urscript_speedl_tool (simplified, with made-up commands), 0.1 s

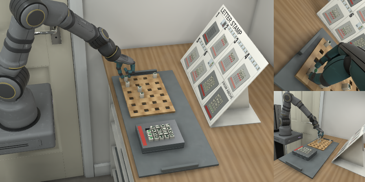R -18 872 1181, 0 100 0, 98 0 21, 6, tips 13 26 104, 13 53 105, 6 36 63. Base. Camera 913, 2 63 78, 100 -3 0

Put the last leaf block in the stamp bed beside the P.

speedl(in_tool([0.000, 0.000, 0.000, 0.00, 0.00, 0.00]), a=5)
rq_move(253)
set_thumb([-0.005, 0.009, 0.000])
set_index([0.000, -0.016, 0.000])
set_middle([0.000, 0.000, 0.000])
set_base([0.000, 0.000, 0.00])
